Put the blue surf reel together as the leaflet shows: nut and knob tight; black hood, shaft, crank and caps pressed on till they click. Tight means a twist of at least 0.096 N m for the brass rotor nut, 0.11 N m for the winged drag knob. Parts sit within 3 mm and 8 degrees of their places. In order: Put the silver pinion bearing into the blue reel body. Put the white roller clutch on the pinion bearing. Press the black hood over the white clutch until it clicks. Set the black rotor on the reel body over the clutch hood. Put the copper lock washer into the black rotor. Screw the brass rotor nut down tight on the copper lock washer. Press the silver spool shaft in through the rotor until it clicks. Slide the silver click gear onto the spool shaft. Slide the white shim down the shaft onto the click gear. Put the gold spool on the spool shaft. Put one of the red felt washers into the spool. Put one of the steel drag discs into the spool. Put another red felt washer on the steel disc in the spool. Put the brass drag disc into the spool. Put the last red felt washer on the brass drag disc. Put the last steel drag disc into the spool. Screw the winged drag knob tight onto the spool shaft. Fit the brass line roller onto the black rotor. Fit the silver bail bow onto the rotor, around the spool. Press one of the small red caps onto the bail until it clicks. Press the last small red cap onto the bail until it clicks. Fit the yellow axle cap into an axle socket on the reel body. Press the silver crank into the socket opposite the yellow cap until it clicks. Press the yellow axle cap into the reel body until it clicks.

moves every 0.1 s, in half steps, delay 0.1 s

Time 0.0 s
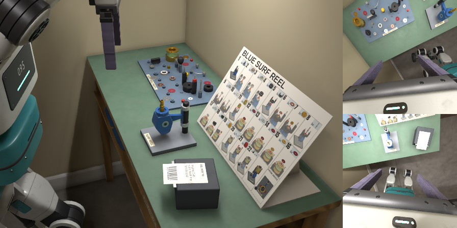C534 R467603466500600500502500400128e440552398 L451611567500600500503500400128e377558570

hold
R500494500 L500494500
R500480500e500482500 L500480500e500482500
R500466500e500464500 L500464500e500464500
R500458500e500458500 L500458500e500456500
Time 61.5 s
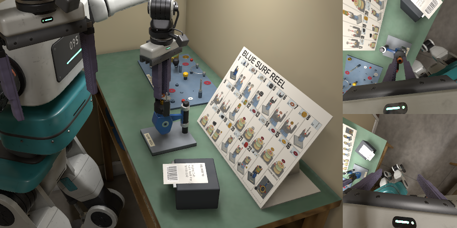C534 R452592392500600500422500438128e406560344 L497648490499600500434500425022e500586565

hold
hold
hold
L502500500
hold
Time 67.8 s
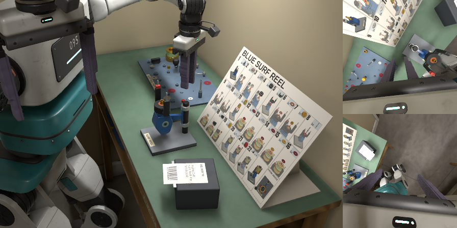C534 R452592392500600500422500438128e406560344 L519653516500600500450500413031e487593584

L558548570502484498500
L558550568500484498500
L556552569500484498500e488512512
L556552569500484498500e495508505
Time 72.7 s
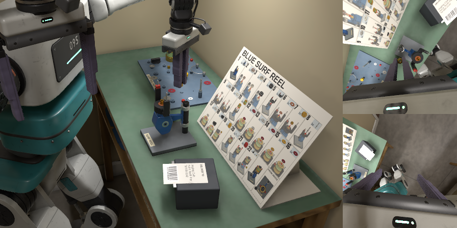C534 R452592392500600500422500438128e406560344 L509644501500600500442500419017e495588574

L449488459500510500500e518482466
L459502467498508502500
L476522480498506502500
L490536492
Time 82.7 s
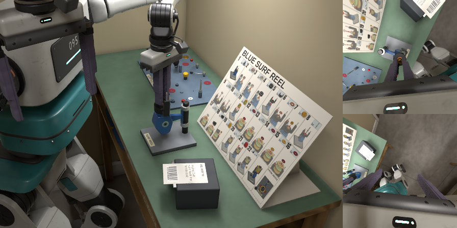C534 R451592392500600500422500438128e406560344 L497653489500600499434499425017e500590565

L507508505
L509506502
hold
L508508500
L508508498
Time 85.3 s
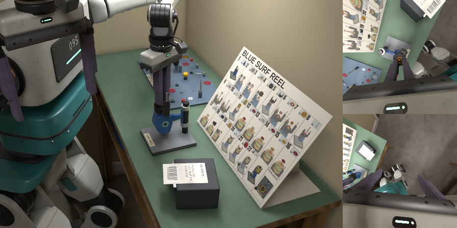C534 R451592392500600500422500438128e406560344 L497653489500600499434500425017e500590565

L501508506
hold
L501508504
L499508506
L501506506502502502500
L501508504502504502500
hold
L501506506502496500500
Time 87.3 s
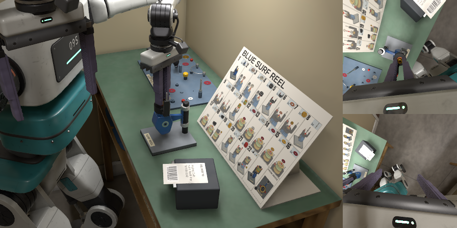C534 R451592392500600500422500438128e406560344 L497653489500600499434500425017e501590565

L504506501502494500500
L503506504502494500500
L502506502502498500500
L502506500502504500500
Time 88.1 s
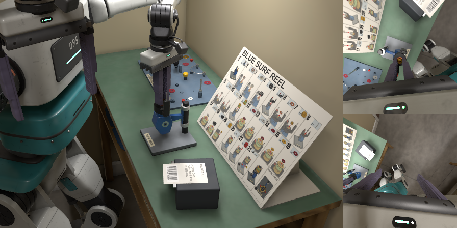C534 R451592392500600500422500438128e406560344 L497653489500600499434500425017e501591565

L500508502502498500500
L501506504500506500500
L501506504500508500500
L501508504502502500500
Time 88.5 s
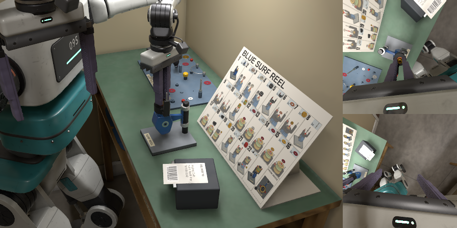C534 R451592392500600500422500438128e406560344 L497653489500600499434500425017e501591565

L503508504502496500500
L503506506502494500500
L505506503
L505508503502502500500
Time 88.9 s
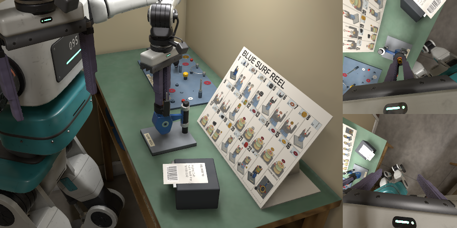C534 R451592392500600500422500438128e406560344 L497653489500600499435500424017e501591565

L504508501502506500500
L506506501
L506506501500498500500
L504506499500492500500
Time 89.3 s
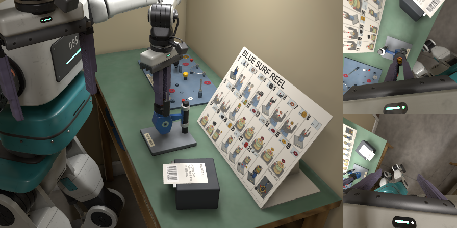C534 R451592392500600500422500438128e406560344 L497653489500600500433500426017e501591565

L504506497
L504506497500500500500
L502506498500506500500
L502506498500506500500
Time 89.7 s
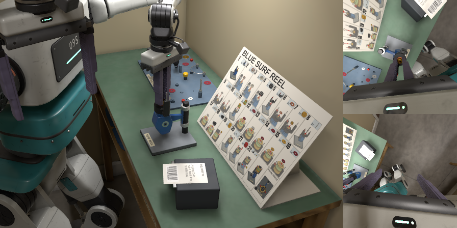C534 R451591392500600500422500438128e406560344 L497653489500600500435500424017e501591564

L500506498500502500500
L500506498500496500500
L498506498500494500500
L498506500
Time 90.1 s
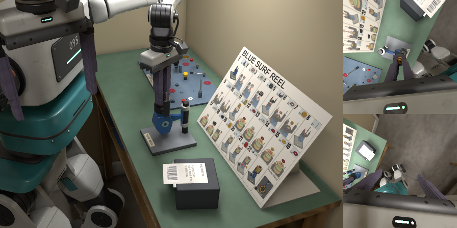C534 R451591392500600500422500438128e406560344 L497653489500600500435500424017e501591564

L498506500500504500500
L496506503500508500500
L498506502500504500500
L499506504500496500500
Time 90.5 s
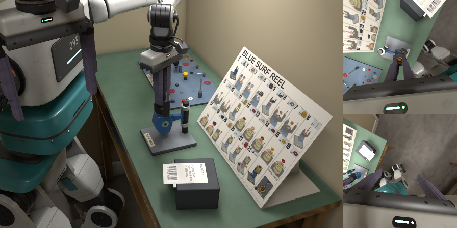C534 R452592392500600500422500438128e406560344 L497653489500600500433500426017e501591565

L499508504500492500500
L501508506502496502500
L501508506502504502500
L503506506502508500500
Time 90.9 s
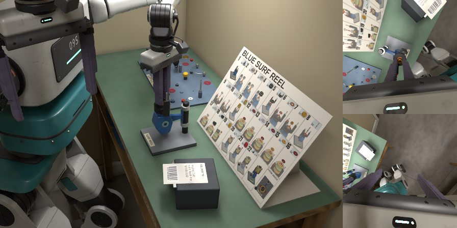C534 R451592392500600500422500438128e406560344 L497653489500600499435500424017e501591565

hold
L505508507502496500500
L507508505502492500500
L507508503
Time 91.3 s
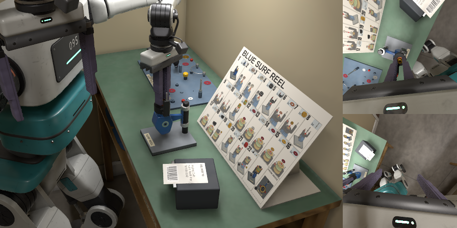C534 R451592391500600500422500438128e406560344 L497653489500600499434500424017e501591565

L509506502502502500500
L509506502502506500500
L508508500
L510506498
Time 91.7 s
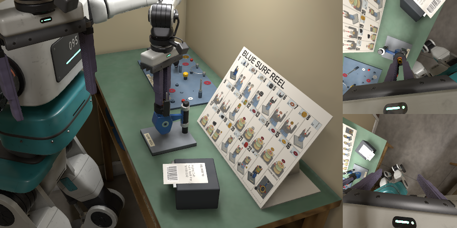C534 R451592392500600500422500438128e406560344 L497653489500600500433500426017e501591564

L510506498500494500500
L507506497500492498500
L506506497
L504506497500500498500
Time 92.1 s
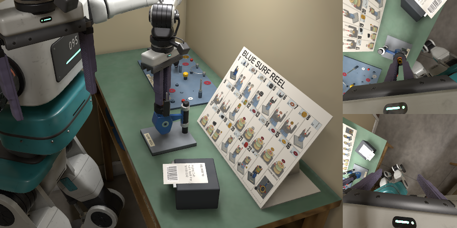C534 R451591392500600500422500438128e406560344 L497653489499600500436500423017e501591564

L502506498
L500506498
L498506500
L496506501
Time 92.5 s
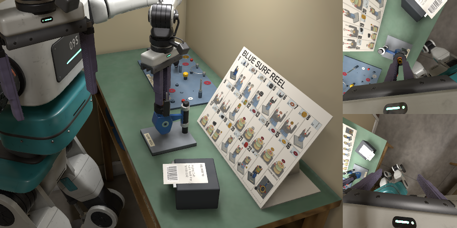C534 R452592392500600500422500438128e406560344 L497653489500600500435500424017e501591564

hold
L498506500500504500500
L496506501500508500500
L494506501
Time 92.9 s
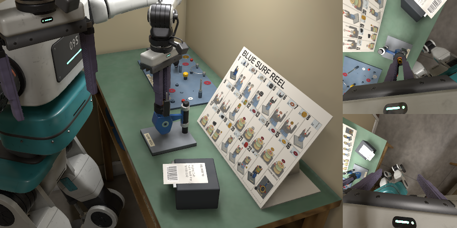C534 R452592392500600500422500438128e406560344 L497653489500600500434500425017e501591564

L493506503500498500500
L493506503500492502500
L491506504
L489508506500502502500
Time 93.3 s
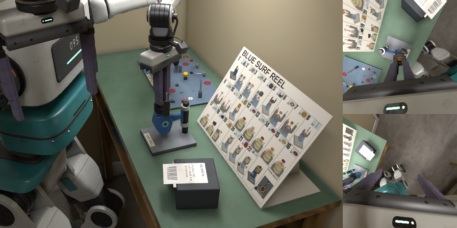C534 R452592392500600500422500438128e406560344 L497653489501600500436500423017e501591565

L489508508500508502500
L489508508503508504500
L491508508503504504500
L495508505
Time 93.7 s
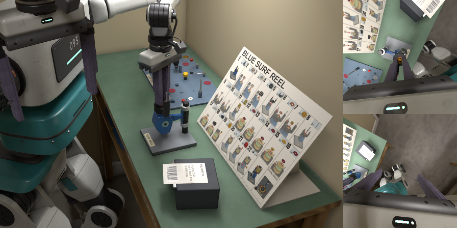C534 R452592391500600500422500438128e406560344 L497653489502600499433500426017e500591565

L497510505502500502500
L497508505500500500500
L497506507500496500500
L496504509500492502500
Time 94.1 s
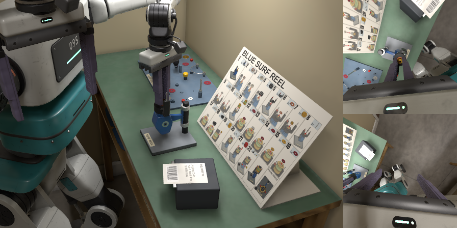C534 R451592392500600500422500438128e406560344 L497653489502600498433500426017e500591565

L496502511
L496504513502502502500
L497506515502506502500
L497508515504506501500
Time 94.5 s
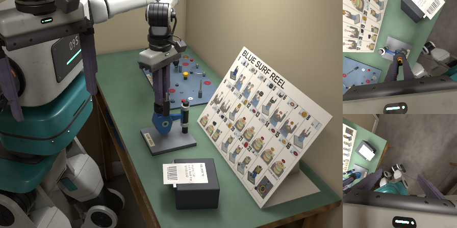C534 R451592391500600500422500438128e406560344 L497653490502600497434499425017e500592566

L498508511
L499510506
L499508506
L499508506
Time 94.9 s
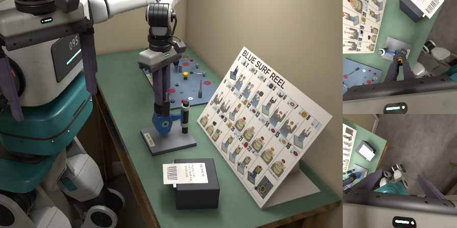C534 R451592392500600500422500438128e406560344 L497653489502600498433500426017e500592566

hold
hold
L500500500500500500500
hold
hold
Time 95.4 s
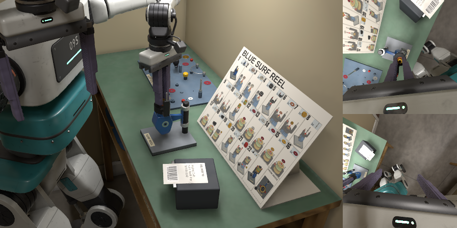C534 R452592392500600500422500438128e406560344 L497653489502600498433500426017e500592566

hold
L500500500500500500510
L500500500500500500509
hold
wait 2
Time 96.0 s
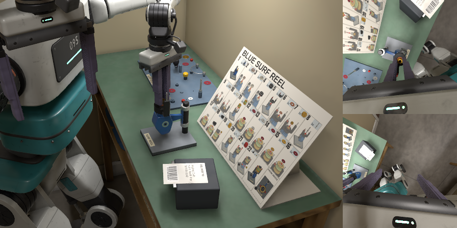C534 R452591392500600500422500438128e406560344 L497653489502600498433500426027e500592566

L501504504503498504500
L499506506507496505474
L497506505
L499504506502498502500
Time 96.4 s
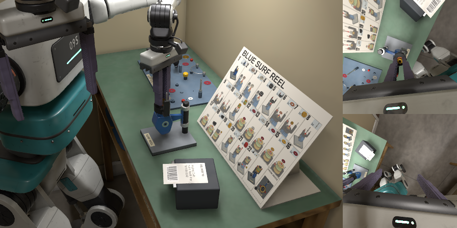C534 R451592392500600500422500438128e406560344 L497653490500600500434500425017e501592565

hold
L499504506502504502500
L501504506502538502500
L501504506502578502500
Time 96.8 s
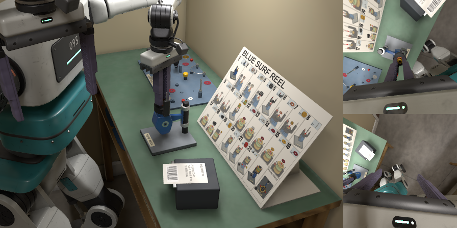C534 R451592391500600500422500438128e406560344 L497653490500600500433500425017e501592565

L499504506502596502500
L499504506502598502500e500502502
L499504504502600502500
L499504504502600502500
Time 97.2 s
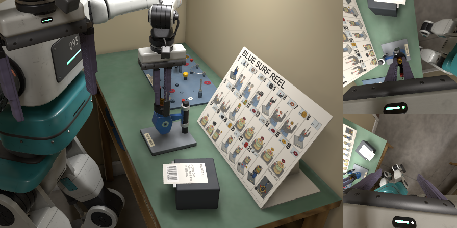C534 R452592392500600500422500438128e406560344 L497653490500600500400500492017e501593564

L499504504500600502500
L499504504500600502500
L499504504502600502500
L499504504502600502500e502502498
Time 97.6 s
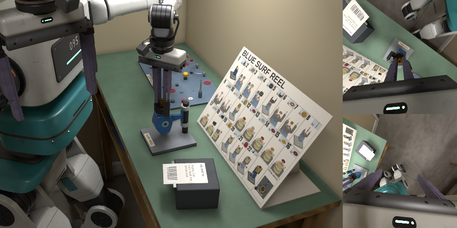C534 R451592392500600500422500438128e406560344 L497653490500600500417500555017e501595564

L497504505500598502500
L497504507500598502500
L497504507502600502500
L497504507502600502500
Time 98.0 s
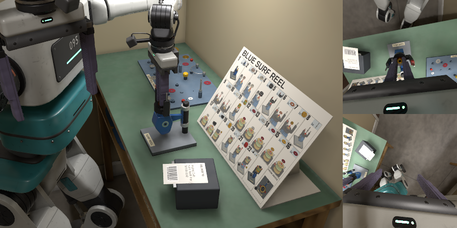C534 R452592391500600500422500438128e406560344 L497653490500600500487500599017e502597564

L497504507502600502500e500506500
L497504507502600502500
L497504507502600502500
L497504507502600502500e502502500
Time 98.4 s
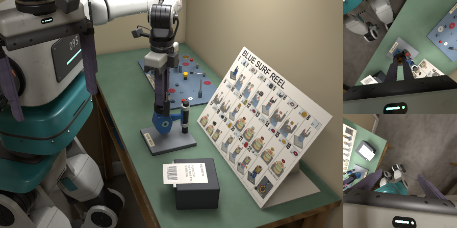C534 R452592391500600500422500438128e406560344 L497653489500600500551500586017e502598564

L497504507502600502500
L498504509502594502510
L498504509502562502507
hold
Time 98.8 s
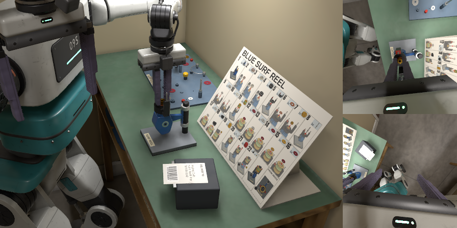C534 R452592391500600500422500438128e406560344 L497653489500600500597500523017e502599564

hold
L501502504502496500500
L500500500502460500500
L500500498500418500500
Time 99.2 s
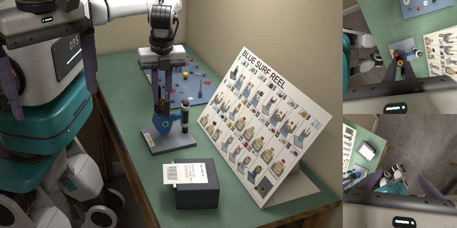C534 R452591392500600500422500438128e406560344 L497654491500600501598500520024e502599564

L500500500500400500500e500490502
L500500500500398500500
L502500500500396498500
L502500500502396498500
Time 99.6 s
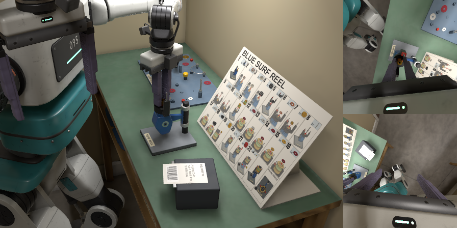C534 R451591392500600500422500438128e406560344 L497654490499600501553500585024e501598564

L502500500502396498500e500490502
L502500500500396498500
L500500502500396500500
L500500502500396500500
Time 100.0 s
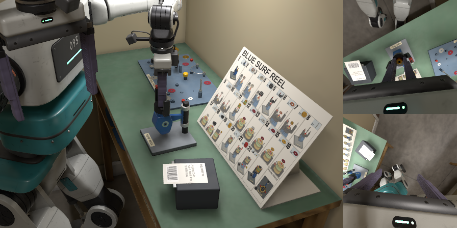C534 R452592392500600500422500438128e406560344 L497654490500600501476499597024e501596564

L500500502502396500500e500490500
L498500500502396500500
L498500500502396500500
L500500500502396498500
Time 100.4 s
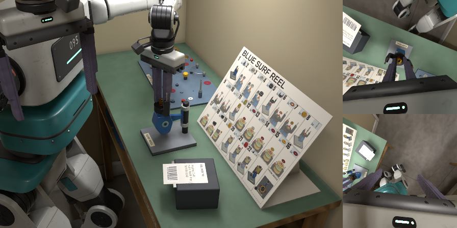C534 R452591392500600500422500438128e406560344 L497654490499600501419499558024e501595564

L500500500500396498500e498492502
L500500500500396500500
L500500500500396500500
L500500500500396500500e498490500
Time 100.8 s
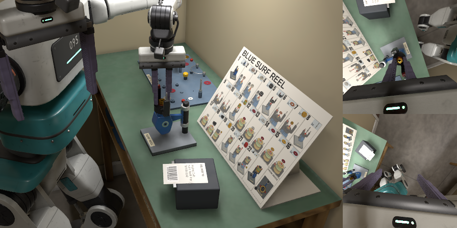C534 R452592392500600500422500438128e406560344 L497654490499600501404500472024e501594564

L500500500500396500500
L500500500500396500500
L502500500502396498500
L502500500502396498500e500490500
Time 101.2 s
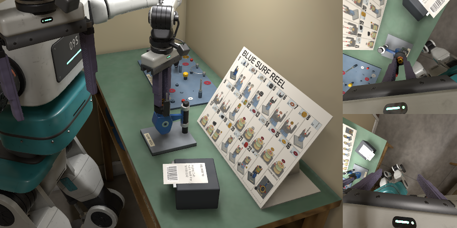C534 R451592392500600500422500438128e406560344 L497654490499600501454500411024e501592564

L502500502500396498500
L500500502500396500500
L500500502500396500500
L500500500502402498500e500486498
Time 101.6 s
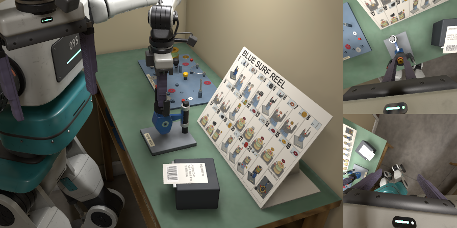C534 R452592392500600500422500438128e406560344 L497654490499600501532501405024e501591565

L500500500502438500500
L500500500500478500500
hold
L500500500500500500476
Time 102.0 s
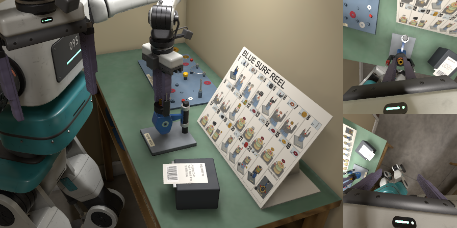C534 R452592392500600500422500438128e406560344 L497654490500600501565501424024e501589565

hold
hold
hold
hold
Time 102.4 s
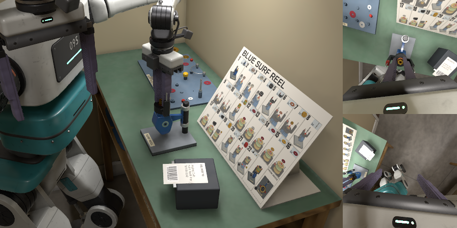C534 R452592392500600500422500438128e406560344 L498654490500600501566501424017e501589564

hold
hold
hold
L496500503500546502500
L496500503500590502500
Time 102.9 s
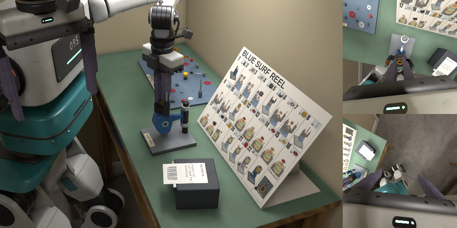C534 R452592392500600500422500438128e406560344 L498654490500600501562501421017e501589564

L494500503500604502500
L495500505500606502500e498502502
L495500505501606504500
L495500505503606504500
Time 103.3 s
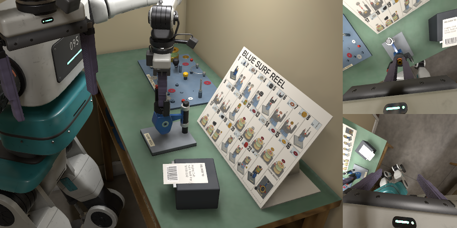C534 R452592391500600500422500438128e406560344 L498654489500600500478500403017e501591565

L495500507502606502500
L495500507502606502500
L496500509502604502500
L496500509502604502500e500502498
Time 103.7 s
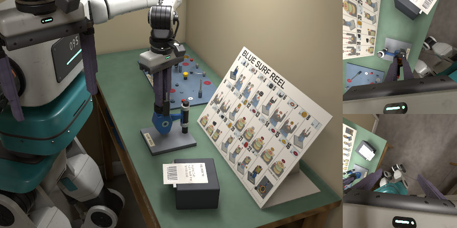C534 R452592391500600500422500438128e406560344 L497654489500600499414500448017e501594565

L498500509504606501500e502500498
L502500508502606502500e501506496
L502500508502604502500e500506502
L503500507502604500500e500502500
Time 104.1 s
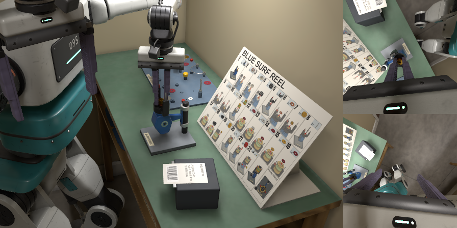C534 R451592391500600500422500438128e406560344 L497654489499600500401499517017e501594564

L503500507502606500500
L505500507502606500500
L505500507502604500500
L505500507502604500500
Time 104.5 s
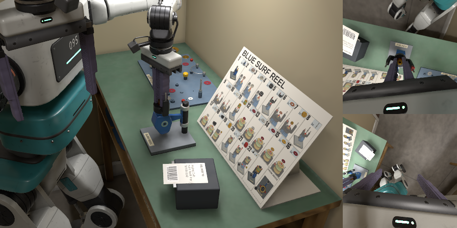C534 R451592392500600500422500438128e406560344 L496654490499600500444500583017e501596564

L507500507502606500500
L507500505502606500500e500502502
L507500505500604500500
L507500503500604500500
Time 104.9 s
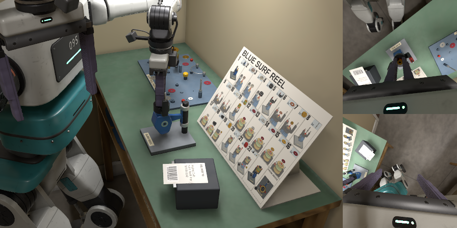C534 R451592392500600500422500438128e406560344 L496654490499600500530500595017e501597564

L507500503502604500500
L506500501500604500500e502500498
L506500501500606502500
L506500501500600502510
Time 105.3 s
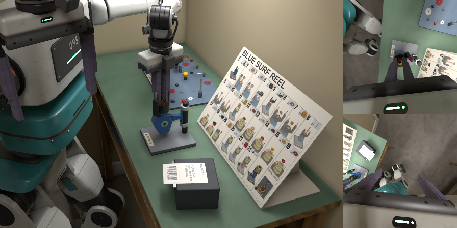C534 R451591392500600500422500438128e406560344 L496654490499600501584500554017e501598564

L504500499500562500507
L504500499
hold
L500500500500494500500
